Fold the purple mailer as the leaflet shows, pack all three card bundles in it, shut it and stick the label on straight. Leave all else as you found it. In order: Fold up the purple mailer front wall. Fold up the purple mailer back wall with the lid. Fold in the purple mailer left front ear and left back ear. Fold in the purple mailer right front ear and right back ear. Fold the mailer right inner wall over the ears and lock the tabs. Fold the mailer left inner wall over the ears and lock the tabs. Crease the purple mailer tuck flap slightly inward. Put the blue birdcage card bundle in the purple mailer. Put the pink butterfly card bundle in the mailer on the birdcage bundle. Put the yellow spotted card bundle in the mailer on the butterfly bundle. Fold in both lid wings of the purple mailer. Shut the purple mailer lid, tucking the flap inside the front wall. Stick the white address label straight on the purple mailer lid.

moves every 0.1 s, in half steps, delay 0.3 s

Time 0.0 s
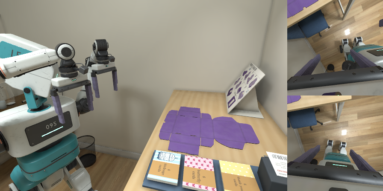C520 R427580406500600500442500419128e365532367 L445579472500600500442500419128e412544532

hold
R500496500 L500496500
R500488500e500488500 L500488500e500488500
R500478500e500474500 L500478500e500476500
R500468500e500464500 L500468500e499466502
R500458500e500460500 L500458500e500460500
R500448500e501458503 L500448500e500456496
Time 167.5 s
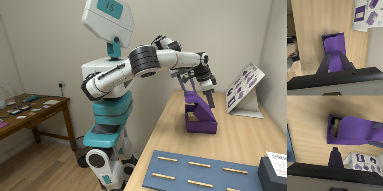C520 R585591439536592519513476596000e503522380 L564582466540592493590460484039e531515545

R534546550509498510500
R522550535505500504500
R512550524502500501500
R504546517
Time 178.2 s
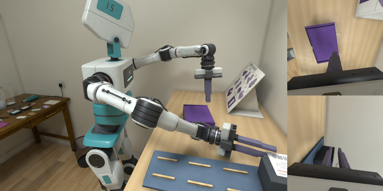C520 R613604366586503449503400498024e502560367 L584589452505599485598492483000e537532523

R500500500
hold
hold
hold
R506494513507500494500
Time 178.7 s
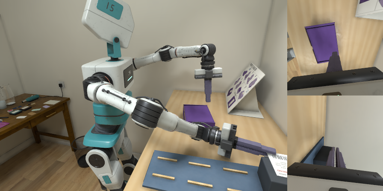C520 R613604366586503449503400498005e502560367 L584589452505599485598492483000e537532523

R510488523513500488500
R512474533510498491500
R507462525
R501450529498494504500e498464495
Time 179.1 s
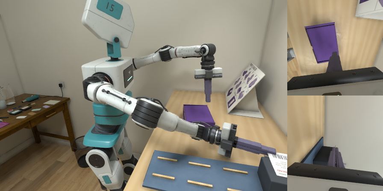C520 R613603368586503449500400495000e502561367 L584589452505599486598492483000e537532523

R496448537496486509500e488452482
R488462540500478515500
R480482544503474519500
R476490544503470519500
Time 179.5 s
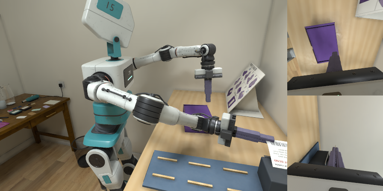C520 R614594374588503452500400493000e502557368 L584589452505599485598492483000e537532523

R472492547504468517500
R472492549505468515500
R471492551503466514500
R468494552502466512500e456474476
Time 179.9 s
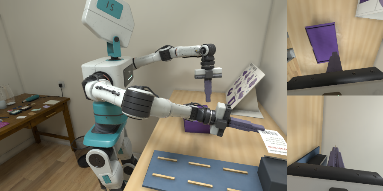C520 R610590384594516471515401492000e495548361 L584589452505599485598492483000e537532523

R466494553502466512500
R465494555501466509500
R465494555501464507500
R462498556502464505500
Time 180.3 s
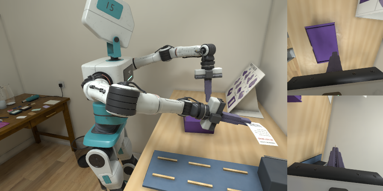C520 R602588396596526496526404496000e485543354 L584589452505599485598492483000e537532523

R461498558503464503500
R462498556502464501500
R460498555502462501500
R458500556504464500500
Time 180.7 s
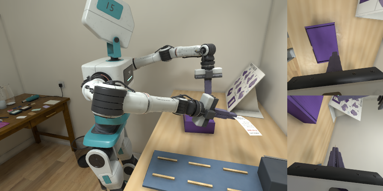C520 R595587406593531519531405502000e477541350 L584589452505599485598492483000e537532523

R460502557505464498500
R460504557506464496500
R458504556507464494500
R456506555509464495500
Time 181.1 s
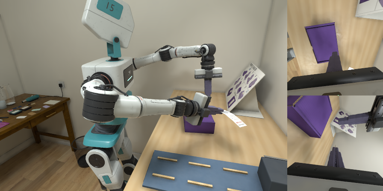C520 R585587421583530547529405509000e471543348 L584589452505599485598492483000e537532523

R456506555509466493500
R456506555512466492500
R456508555512466492500
R456510555514468493500
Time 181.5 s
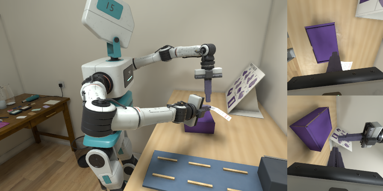C520 R577588432570525567524404511000e469552346 L584589452505599485598492483000e537532523

R455510553516470492500
R458512550516472492500
R463514543515474495500
R477520530512482503500
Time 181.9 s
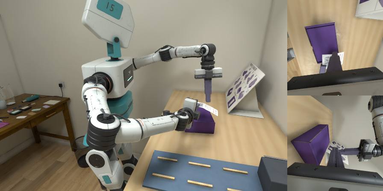C520 R566590445549513586515401506000e471563347 L584589452505599485598492483000e537532523

R491528518509490510500
R500536506506496517500
R504540500504500523500
R506534500502500520500
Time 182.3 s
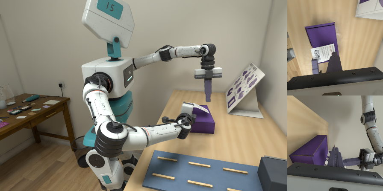C520 R559594453535503594513401498000e475571350 L584589452505599485598492483000e537532523

R504526500502500516500
R503516499
hold
hold
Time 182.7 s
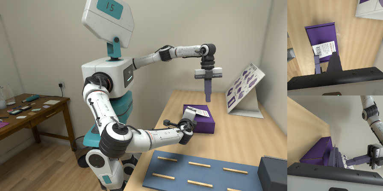C520 R560601454533504594526404495000e477574352 L584589452505599485598492483000e537532523

hold
R499500497500502500500 L497524501
R497500497 L493548501
R499500497500502500500 L492564503
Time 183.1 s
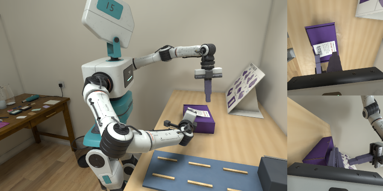C520 R560603454533505594530405495000e478574352 L584589452505599485598492483000e537532523

L492566503498502499500e510518519
L493556501e507516514
L496540500
L497532501
